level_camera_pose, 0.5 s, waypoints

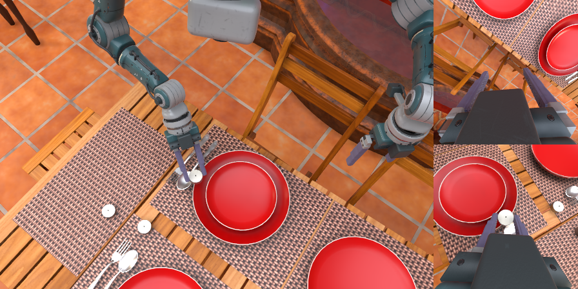R -59 841 309, 23 79 -57, -93 0 -38, 36. L 345 695 291, 0 100 0, -100 0 -10, 80. Camera 1636, 0 91 42, 100 0 0
R485710327523579443407500462036 L586674323500600500400500490080

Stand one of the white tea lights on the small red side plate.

R514710318534579449416500446027
